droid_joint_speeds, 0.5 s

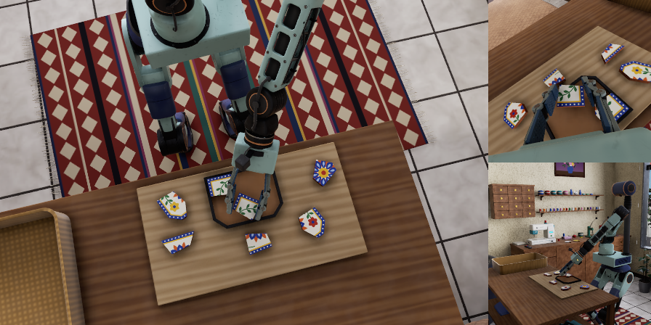R joints -75 48 -61 135 -2 -9 -115, 519 30 82, 64 -34 -69, -47 -88 0, 57. Torso joints 301. Camera 638 -12 1062, -23 7 -97, 27 96 1

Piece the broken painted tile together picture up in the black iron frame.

[-0.30, 0.30, -0.12, -0.36, 0.37, 0.94, 0.45, 0.68, 0.000]
